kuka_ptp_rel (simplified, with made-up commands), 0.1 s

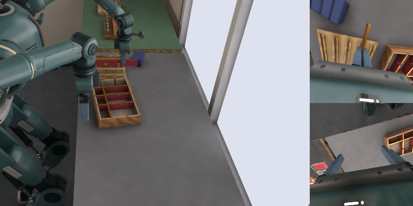R joints -13 120 31 130 -58 82 -130, 312 -275 249, 0 0 -100, 0 100 0, 110. L joints 106 48 -121 100 -82 70 48, 469 257 71, -1 0 -100, 1 -100 0, 4. Torso joints 356. Base. Camera 351 -1081 918, 17 76 -63, 99 -14 10

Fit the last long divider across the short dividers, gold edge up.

L: PTP_REL {A1 0.41, A2 -1.30, A3 0.96, A4 0.12, A5 0.79, A6 1.02, A7 -1.68}
L: GRIP(0.0)
